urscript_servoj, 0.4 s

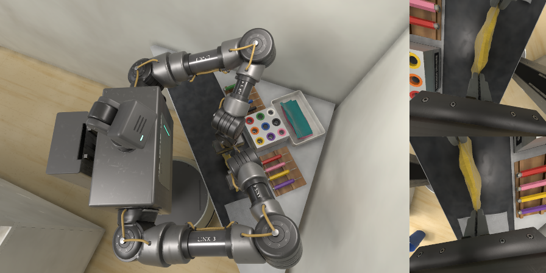R joints 109 6 -109 124 -66 6 96, 385 -58 912, 0 0 -100, 94 34 0, 2. L joints 109 5 -108 133 -66 3 146, 340 69 912, 0 0 -100, -94 -34 0, 2. Torso joints 692. Base. Camera 300 -262 1969, -4 35 -93, 100 -2 -6
servoj([1.8996, 0.1007, -1.9072, 2.1617, -1.1437, 0.1070, 1.6808]) # right
rq_move(250) # right
servoj([1.8990, 0.0908, -1.8779, 2.3283, -1.1470, 0.0564, 2.5440]) # left
rq_move(250) # left
set_torso([0.692])
set_base([0.000, 0.000, 0.0000])

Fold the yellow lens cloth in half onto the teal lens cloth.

servoj([1.9695, 0.1487, -1.8592, 2.1424, -1.1711, 0.2080, 1.7582]) # right
rq_move(244) # right
servoj([1.9726, 0.1353, -1.8327, 2.2417, -1.1628, 0.1892, 2.3147]) # left
rq_move(244) # left
